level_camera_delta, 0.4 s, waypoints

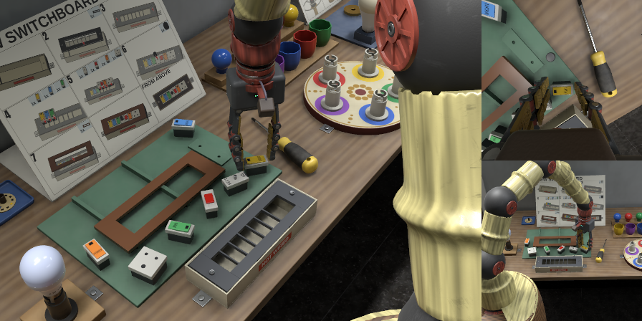R 16 699 768, -1 100 0, 97 1 23, 50. Camera 1533, -1 68 73, 100 1 0

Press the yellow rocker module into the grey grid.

R500499501500501499487
